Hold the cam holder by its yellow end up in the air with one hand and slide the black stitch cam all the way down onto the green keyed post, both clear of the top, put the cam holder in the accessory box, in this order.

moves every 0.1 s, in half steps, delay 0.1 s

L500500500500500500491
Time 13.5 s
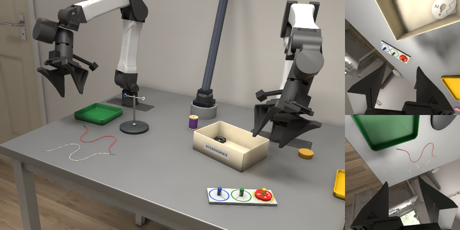C521 R424584500506584446586468460075 L566585428469584456593537505075

L495502504502502499500
L488504508505506496490
L474506518512514492500
L458502529518524489493
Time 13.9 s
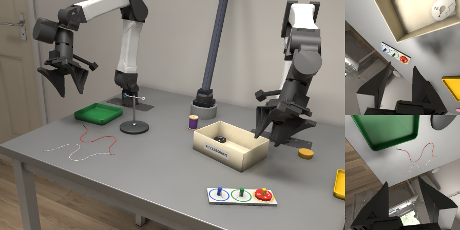C521 R424584500506584446586468460075 L565586429469586459593536503056

L449498538519530486500
L448498544520532484494
L452500549520532482500
L457500552518532482494
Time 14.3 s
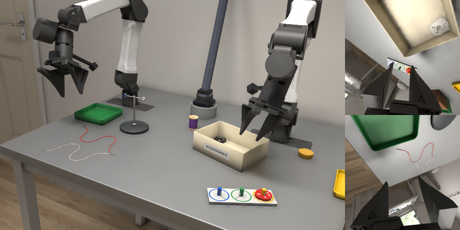C521 R424584500506584446586468460075 L555586437470593477595528489043

L459500553517534480500
L461500553517534478494
L464500554515534479500
L469500557515534479493
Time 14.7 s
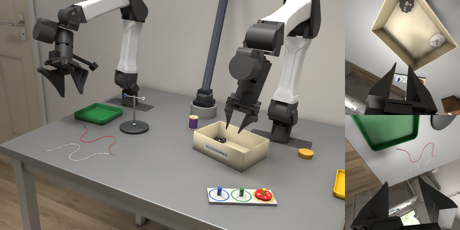C521 R424584500506584446586468460075 L546586447478597494594520471031

L473502558512534478500
L474504560512534476493
L478504561510534476500
L482506561510534476492
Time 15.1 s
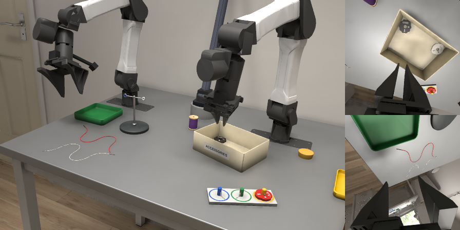C521 R424584500506584446586468460075 L540587459492599507587510452017

L486510558508534477500
L489516555505532476492
L492522544505526480500
L496530528502518487500
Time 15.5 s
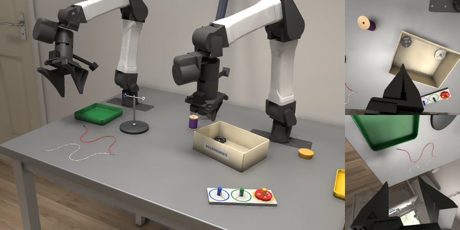C521 R424584500506584446586468460075 L537589471508599512576502435000

L500526515500510492500
hold
L505512503501504496500
L504510501
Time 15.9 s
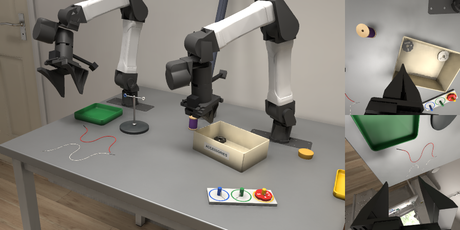C521 R424584500506584446586468460075 L536592474512599512573500432000

hold
L504506501497502503500
L507504504493502510500
L515506508488502522500
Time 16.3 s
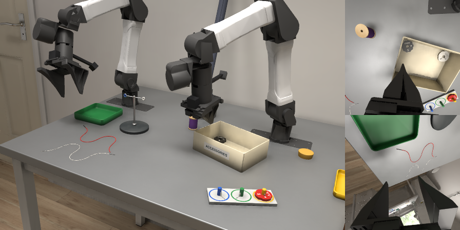C521 R424584500506584446586468460075 L537593474511599512573500431000

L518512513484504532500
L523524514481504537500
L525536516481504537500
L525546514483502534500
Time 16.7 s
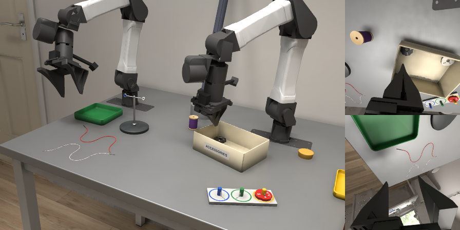C521 R424584500506584446586468460075 L541596477491600502570508429000

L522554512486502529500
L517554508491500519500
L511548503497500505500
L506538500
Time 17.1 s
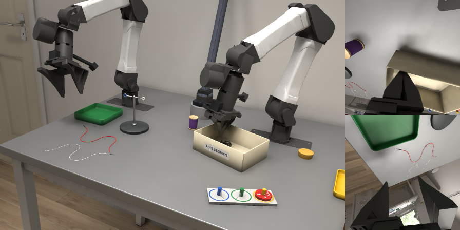C521 R424584500506584446586468460075 L545606479476597496567514427000

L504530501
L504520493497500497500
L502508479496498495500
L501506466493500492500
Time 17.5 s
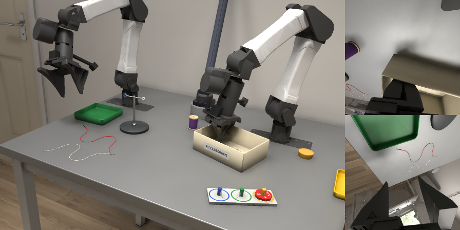C521 R423584500506584446586468460075 L545609479476597495568513427000

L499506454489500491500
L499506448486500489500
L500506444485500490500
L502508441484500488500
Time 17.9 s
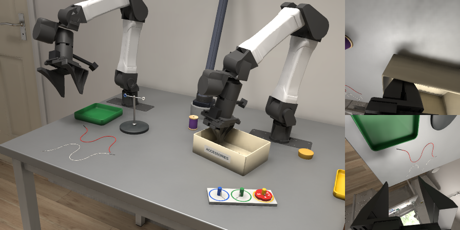C521 R424584500506584446586468460075 L545609473480598494568509427000

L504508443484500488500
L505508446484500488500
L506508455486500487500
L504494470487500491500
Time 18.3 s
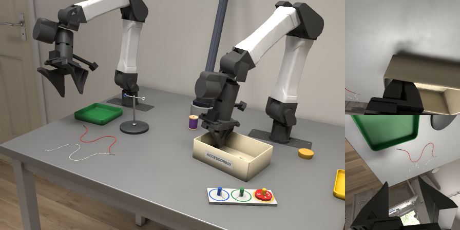C521 R424584500506584446586468460075 L544609466483598489568503427000

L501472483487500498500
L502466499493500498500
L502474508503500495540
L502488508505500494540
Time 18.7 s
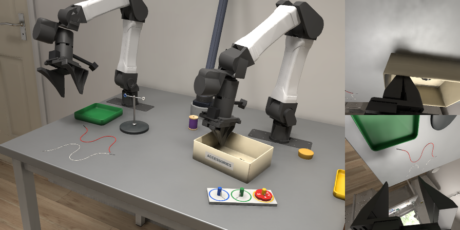C521 R424584500506584446586468460075 L545606465487598486568499427000

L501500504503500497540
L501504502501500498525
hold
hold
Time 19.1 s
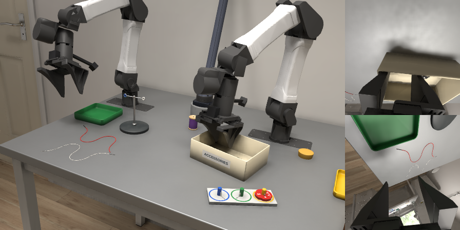C521 R424584500506584446586468460075 L545606465489599487568498427051

L499502504
L503502510503500497500
L509502518507500494500
L515502529511500488500
L517502537513500486500
L516500541514500485500
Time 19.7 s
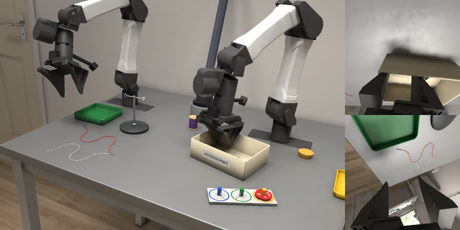C521 R424584500506584446586468460075 L546606468491599490568498427051

L515496544514498485500
L515496544514498485500
L516496541513498488500
L514496533512498490500
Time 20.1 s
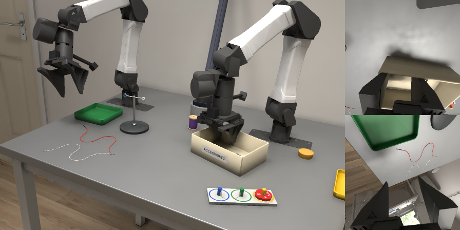C521 R424584500506584446586468460075 L550606475500600497568498427051

L511498524
L511496503501498498500
L513496480495496504500
L515494460492496509500
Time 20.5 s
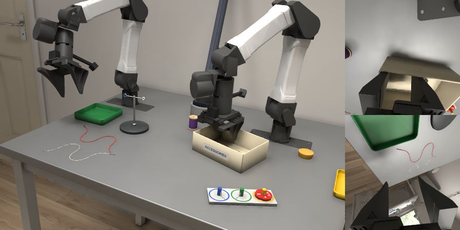C521 R424584500506584446586468460075 L551606477503600500568498427051

L515494446489494512500
L509496437487494512500
L506500436485494513500
L507500438485494513500
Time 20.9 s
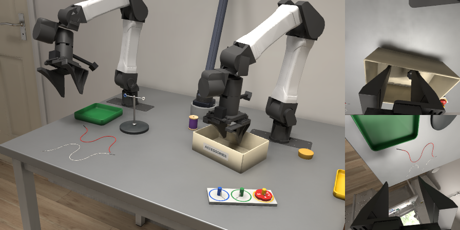C521 R424584500506584446586468460075 L553605468496600494571498430051

L508498441485494513500
L505496453488496510500
L503498468492498507500
hold
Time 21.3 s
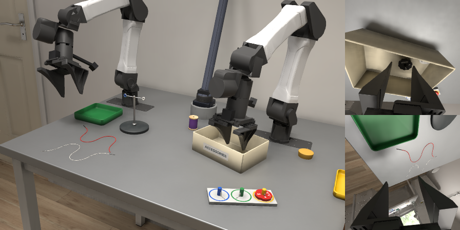C521 R424584500506584446586468460075 L554604458490598486574498433051

L501498489
hold
hold
L504510493498500499500
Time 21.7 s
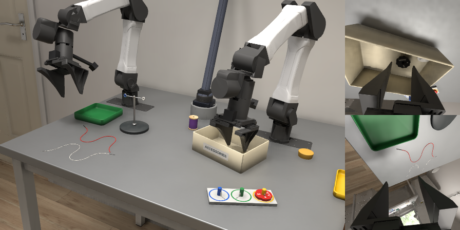C521 R424584500506584446586468460075 L554604456489598485575498433051

L508522491499500496500
L505530490
L504534491
L502528493
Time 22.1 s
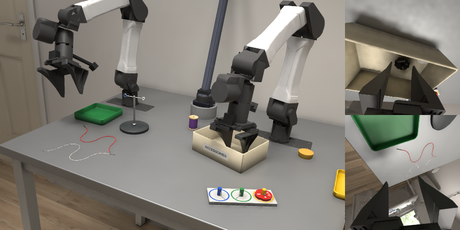C521 R424584500506584446586468460075 L554608455490598485575498434051

L505520494499500496500
L505514494
L505514496499500498495
hold
L505516496
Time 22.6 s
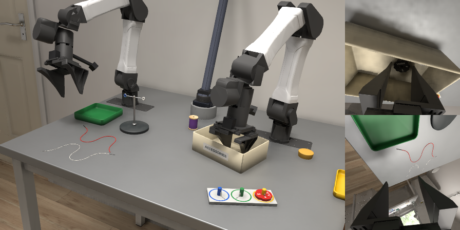C521 R424584500506584446586468460075 L554609455490598485575498434051

L505516496499500496495
hold
L505516496499500496495
hold
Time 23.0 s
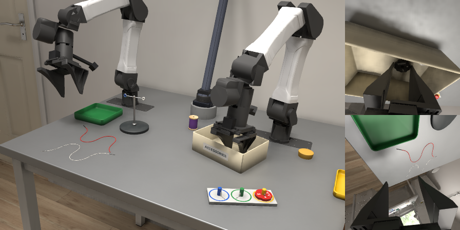C521 R424584500506584446586468460075 L554609455490598485575498434042

L505516496499500498495
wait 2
L499494496498500499500
L495468497494500502500
L493436496495502504500
L485414492495506506500
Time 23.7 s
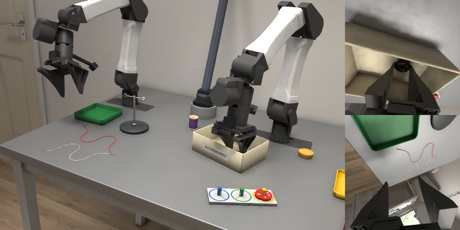C521 R424584500506584446586468460075 L555608456491598485575497434038

L469416486499518502500
L456434484503530497500
L448456480507538494500
L446470478505542494500
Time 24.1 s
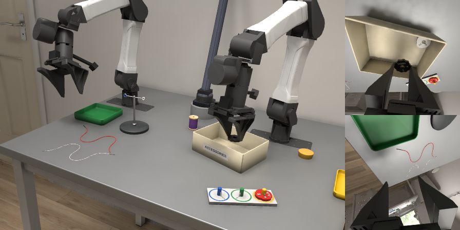C521 R424584500506584446586468460075 L549594453488598485568497426038

L444480481503542497500
L441488484504542499500
L439494484503542497500
L437498485503544497500
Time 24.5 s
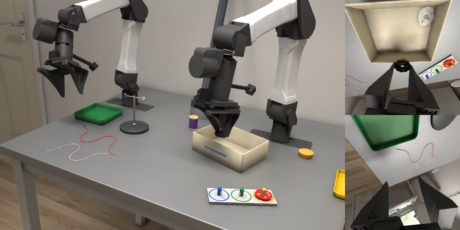C521 R424584500506584446586468460075 L539590448487599490546497411038

L436502487504544499500
L436510489504542499500
L432518487502542499500
L429526485502542501500
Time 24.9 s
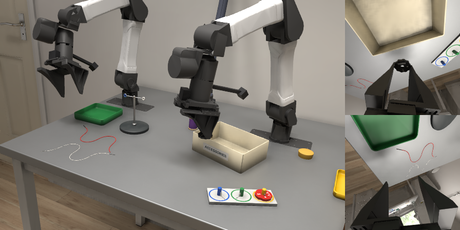C521 R424584500506584446586468460075 L527590445486599495519497402038

L430536487502544501500
L431546491501544502500
L432558495501540502500
L437566498501536504500
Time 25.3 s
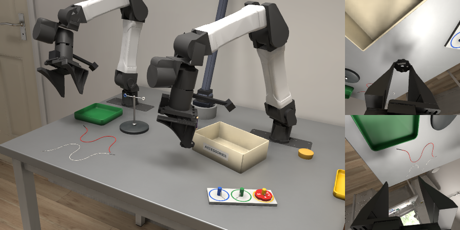C521 R424584500506584446586468460075 L515596442485599499491498400038

L456564500502526501500
L480554502
L490534503502506499500
hold
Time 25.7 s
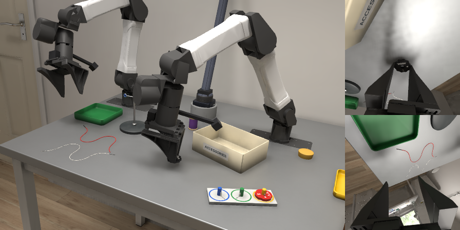C521 R424584500506584446586468460075 L508607441485599502475499403038

L497516505502504499500
hold
hold
L502520501504500499500
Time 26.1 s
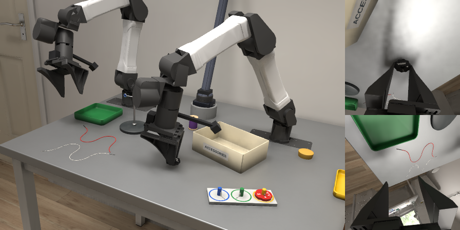C521 R424584500506584446586468460075 L507608441485599502475498403038

L505526496504496499500
L504528499504496501500
L506526498
L505522496
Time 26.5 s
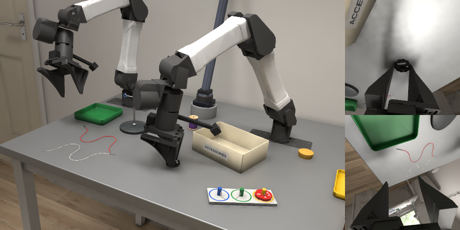C521 R423584500506584446586468460075 L507610441484599502476499403038

L505520496502498499515
hold
hold
L500522487
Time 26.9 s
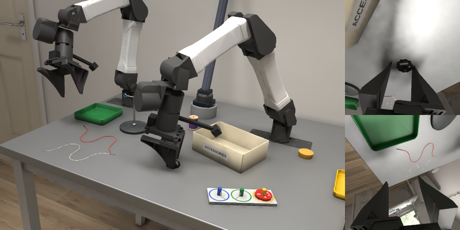C521 R424584500506584446586468460075 L508610442484599504476500403053

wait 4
R505500490500492500500 L502488487499498502503
R510500478500484500497 L508458483502498508505
R514498461501474502500 L524434462503496512500
R518494447499466504500 L537422439506494519500
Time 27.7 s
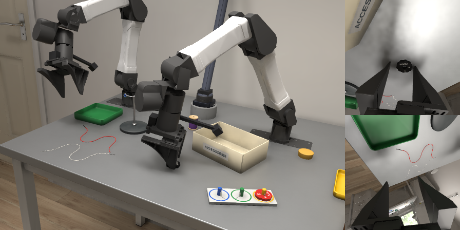C521 R424584498508584447588469463072 L509609441484599506477502403058

R521492438497460505500 L549424425507492525500
R528494438497460505500 L561436424508490527505
R533496436497458505500 L569450424506490527500
R538498437497458505497 L579462427504488528500
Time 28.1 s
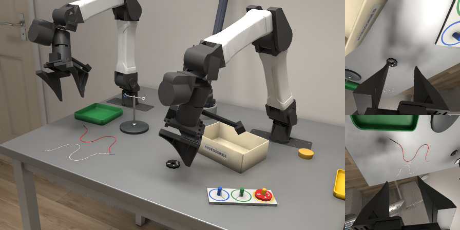C521 R428583487516584448595472485072 L519598428472595510483505402063

R542500438497458505500 L589472433502488529500
R545504439499460502500 L593480440500488529505
R551506439499458502500 L593484446496488530500
R553506439497458503500 L592492450491488532504
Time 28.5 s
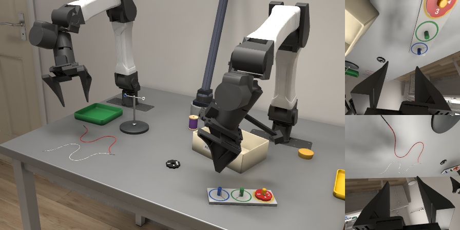C521 R435583476526584452597477511069 L536593414454589508491505401068

R560506443497458503500 L583506457487488529500
R562508442497458503497 L573522466486488525500
R567512443497458503500 L550538479492492517500
R569516444495458504500 L527544492498496509500
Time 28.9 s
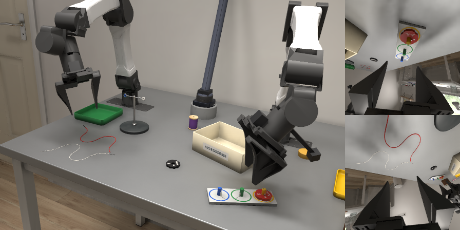C521 R445584464535584458591481538066 L553596405439579499500498400072

R574518447496458501500 L509530495
R577520450496460501500 L502520499
R580522454496460501500 L501516502502502501500
R586522458494458502497 L501514504
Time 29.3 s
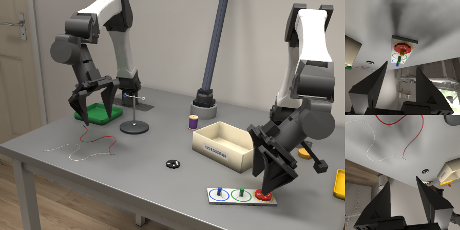C521 R458587453542584465578486561066 L556600404437577496502496400072

R589524462494458502500
R595526468494458502500
R598530472496458501500
R599534473496458501500
